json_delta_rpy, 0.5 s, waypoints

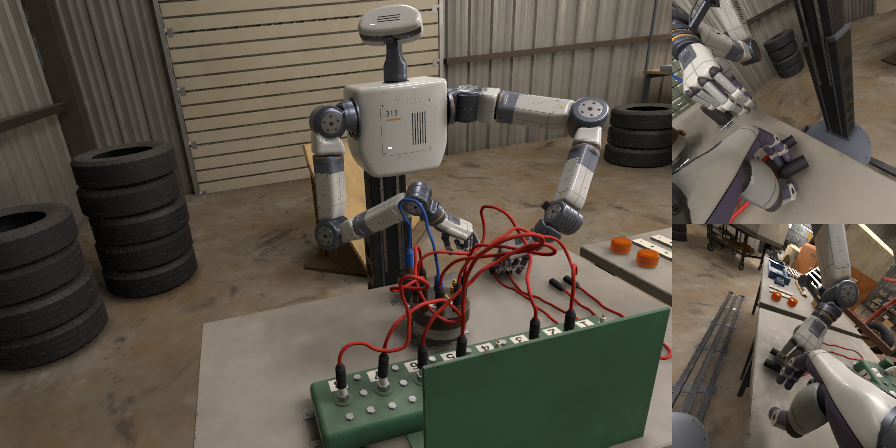R 311 79 84, -17 13 -98, 41 91 5, 32, tips 15 23 124, 24 71 126, 6 70 125, -10 40 66, -22 39 60. L 357 218 16, -20 4 -98, 44 90 -5, 27, tips 14 -25 125, 24 -68 125, 6 -68 125, -10 -40 66, -21 -40 59. Base. Camera 1393 -489 674, -91 18 -37, 23 97 -9

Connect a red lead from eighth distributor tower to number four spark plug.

{"right": {"position": {"x": 0.4, "y": 0.2, "z": -0.2}, "thumb": {"thumb_x": -0.1, "thumb_y": 0.1, "thumb_z": 0.0}, "index": {"index_x": 0.0, "index_y": 0.1, "index_z": 0.0}, "middle": {"middle_x": 0.1, "middle_y": 0.1, "middle_z": 0.1}, "ring": {"ring_x": 0.0, "ring_y": 0.0, "ring_z": 0.1}, "little": {"little_x": 0.5, "little_y": 0.0, "little_z": -0.3}}, "left": {"position": {"x": -1.3, "y": -1.8, "z": -1.0}, "rotation": {"roll": 0.0, "pitch": 0.1, "yaw": -0.1}, "grip": 0.01, "thumb": {"thumb_x": 0.7, "thumb_y": -9.1, "thumb_z": 0.1}, "index": {"index_x": 0.0, "index_y": 8.2, "index_z": 0.1}, "middle": {"middle_x": 0.0, "middle_y": 9.6, "middle_z": 0.1}, "ring": {"ring_x": -0.1, "ring_y": -0.1, "ring_z": -0.4}, "little": {"little_x": 0.3, "little_y": 0.0, "little_z": 0.0}}, "base": {"forward": 0.0, "left": 0.1, "turn_left": 0.0}}
